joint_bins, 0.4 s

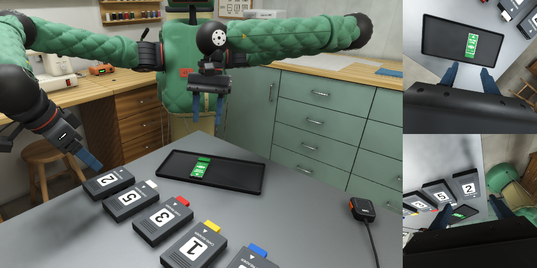R joints 117 44 -122 77 -41 88 -102, 859 -323 954, -28 38 -88, -81 -59 0, 86. L joints 109 29 -94 107 95 -81 54, 741 -30 981, 22 -10 -97, -41 -91 0, 52. Torso joints 473. Camera 1407 -122 1282, -88 10 -46, 12 99 -1

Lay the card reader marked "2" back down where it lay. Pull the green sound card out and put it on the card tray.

done
